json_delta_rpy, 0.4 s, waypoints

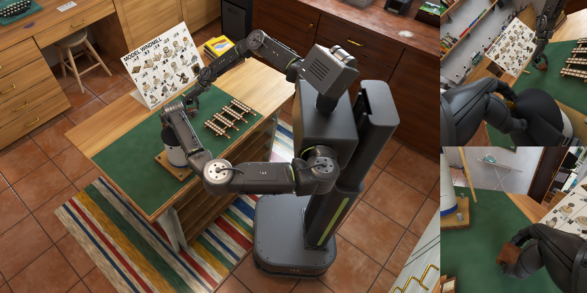R 574 -344 53, -5 42 -91, 99 12 0, 34, tips 12 16 104, 20 62 105, 6 62 105, -8 34 53, -18 33 48. L 585 -71 252, 0 0 -100, -53 85 -1, 41, tips 12 -12 104, 19 -65 105, 5 -67 105, -8 -35 53, -18 -33 47. Base. Camera 291 758 1226, 8 -60 -80, -100 -9 -3

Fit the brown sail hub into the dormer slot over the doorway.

{"right": {"position": {"x": 0.1, "y": 0.2, "z": 24.4}, "rotation": {"roll": 0.0, "pitch": -0.4, "yaw": 0.5}, "grip": 0.23, "thumb": {"thumb_x": 3.1, "thumb_y": 27.7, "thumb_z": -8.5}, "index": {"index_x": -1.2, "index_y": -16.8, "index_z": -4.1}, "middle": {"middle_x": -1.3, "middle_y": -16.3, "middle_z": -5.3}, "ring": {"ring_x": 0.0, "ring_y": 0.0, "ring_z": -1.9}, "little": {"little_x": 0.5, "little_y": 0.5, "little_z": -3.0}}, "left": {"position": {"x": -0.1, "y": 0.8, "z": -6.9}, "rotation": {"roll": 0.1, "pitch": 0.2, "yaw": 0.0}, "grip": 0.32, "thumb": {"thumb_x": 1.8, "thumb_y": -9.2, "thumb_z": -0.7}, "index": {"index_x": 0.3, "index_y": 4.0, "index_z": 0.2}, "middle": {"middle_x": 0.1, "middle_y": 5.8, "middle_z": -0.9}, "ring": {"ring_x": -0.1, "ring_y": -0.2, "ring_z": -0.1}, "little": {"little_x": 0.3, "little_y": 0.0, "little_z": -0.1}}}
